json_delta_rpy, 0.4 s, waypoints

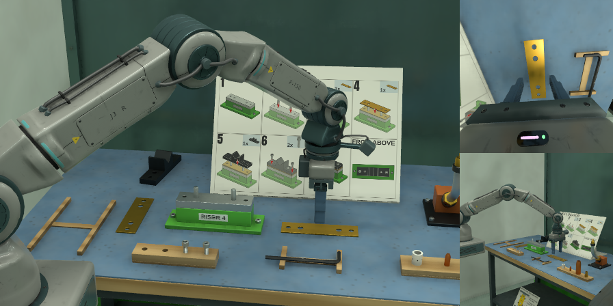R 473 -511 47, 0 0 -100, -100 6 0, 55. Base. Camera -792 -426 716, 92 7 -40, 7 -100 -1

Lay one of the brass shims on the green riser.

{"arm": {"position": {"x": -0.7, "y": -1.1, "z": -35.3}, "rotation": {"roll": 0.0, "pitch": 0.0, "yaw": 0.1}}, "base": {"forward": 0.1, "left": 0.0, "turn_left": 0.0}}
